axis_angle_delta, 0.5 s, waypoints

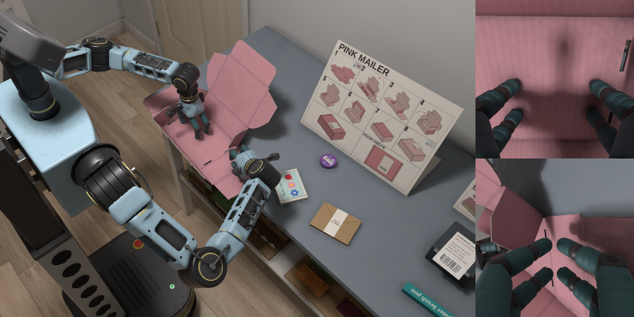R 465 -174 840, 20 76 -61, -15 -59 -79, 4, tips 18 -10 131, 19 10 131, -19 10 131, -19 -10 131. L 457 48 817, 0 0 -100, 6 100 0, 72, tips 19 44 131, 19 -44 131, -19 -44 131, -19 44 131. Base. Camera -57 -857 1981, 37 48 -80, 76 -65 -4

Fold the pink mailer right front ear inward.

right position: -9.9 -3.3 -0.6; rotation: -0.04 0.02 1.00 9.8; gripper: 0.4; thumb: 0.0 0.0 0.0; index: 0.0 0.0 0.0; middle: 0.0 0.0 0.0; ring: 0.0 0.0 0.0
left position: -0.1 0.1 -1.0; rotation: 0.17 0.14 0.98 0.2; gripper: 7.3; thumb: 0.0 -0.2 0.0; index: 0.0 -0.3 0.1; middle: 0.0 -0.1 0.0; ring: 0.0 -0.1 0.0
base: 0.0 0.0 0.0
